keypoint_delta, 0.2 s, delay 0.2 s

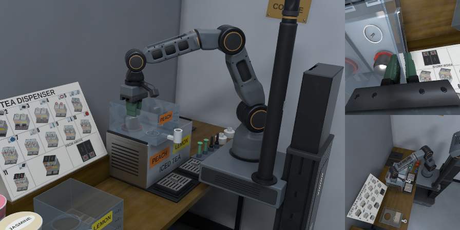R -115 436 1261, 0 100 0, -53 -1 -85, 14. Base. Camera 733, 2 33 94, 100 -6 0

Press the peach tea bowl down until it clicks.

R510443507 B500500500
